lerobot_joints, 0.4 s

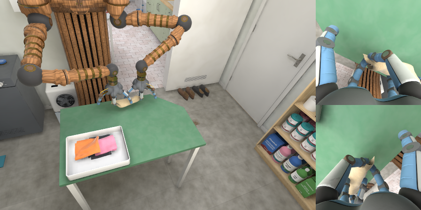R joints 10 80 -107 116 73 -79 -59, 431 116 924, 0 0 -100, -98 21 0, 2, tips 0 -10 175, 116 0 177, 0 11 174, -116 0 177. L joints 68 97 -126 138 66 -61 -118, 418 314 917, 0 0 -100, 98 -21 0, 2, tips 0 11 175, 115 0 177, 0 -11 174, -116 0 177. Torso joints 407. Base. Camera 1384 2 1860, -64 31 -70, 35 93 9
{"right_j1.pos": 10.3, "right_j2.pos": 80.3, "right_j3.pos": -107.2, "right_j4.pos": 116.1, "right_j5.pos": 73.2, "right_j6.pos": -79.4, "right_j7.pos": -59.1, "right_grip.pos": 1, "right_thumb_x.pos": 0.0, "right_thumb_y.pos": -10.4, "right_thumb_z.pos": 175.2, "right_index_x.pos": 116.0, "right_index_y.pos": 0.0, "right_index_z.pos": 176.9, "right_middle_x.pos": -0.4, "right_middle_y.pos": 10.9, "right_middle_z.pos": 174.1, "right_ring_x.pos": -115.6, "right_ring_y.pos": 0.2, "right_ring_z.pos": 176.9, "left_j1.pos": 67.6, "left_j2.pos": 96.9, "left_j3.pos": -126.0, "left_j4.pos": 138.0, "left_j5.pos": 65.9, "left_j6.pos": -61.4, "left_j7.pos": -117.6, "left_grip.pos": 1, "left_thumb_x.pos": 0.0, "left_thumb_y.pos": 10.6, "left_thumb_z.pos": 175.3, "left_index_x.pos": 115.4, "left_index_y.pos": 0.2, "left_index_z.pos": 177.2, "left_middle_x.pos": 0.0, "left_middle_y.pos": -10.8, "left_middle_z.pos": 174.2, "left_ring_x.pos": -116.3, "left_ring_y.pos": -0.2, "left_ring_z.pos": 176.6, "t1.pos": 407.2, "forward.pos": 0.0, "left.pos": 0.0, "turn_left.pos": 0.0}

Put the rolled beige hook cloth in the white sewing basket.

{"right_j1.pos": 13.4, "right_j2.pos": 82.4, "right_j3.pos": -105.4, "right_j4.pos": 117.3, "right_j5.pos": 74.8, "right_j6.pos": -80.1, "right_j7.pos": -61.8, "right_grip.pos": 0, "right_thumb_x.pos": 0.0, "right_thumb_y.pos": -3.3, "right_thumb_z.pos": 170.7, "right_index_x.pos": 115.6, "right_index_y.pos": 0.0, "right_index_z.pos": 177.1, "right_middle_x.pos": -0.3, "right_middle_y.pos": -1.1, "right_middle_z.pos": 166.8, "right_ring_x.pos": -115.2, "right_ring_y.pos": 0.3, "right_ring_z.pos": 177.1, "left_j1.pos": 65.3, "left_j2.pos": 98.2, "left_j3.pos": -122.1, "left_j4.pos": 137.7, "left_j5.pos": 69.3, "left_j6.pos": -62.4, "left_j7.pos": -116.6, "left_grip.pos": 0, "left_thumb_x.pos": 0.0, "left_thumb_y.pos": 2.8, "left_thumb_z.pos": 170.9, "left_index_x.pos": 115.3, "left_index_y.pos": 0.2, "left_index_z.pos": 177.2, "left_middle_x.pos": 0.1, "left_middle_y.pos": 1.8, "left_middle_z.pos": 166.4, "left_ring_x.pos": -115.9, "left_ring_y.pos": 0.3, "left_ring_z.pos": 176.7, "t1.pos": 407.2, "forward.pos": 0.0, "left.pos": 0.0, "turn_left.pos": 0.0}
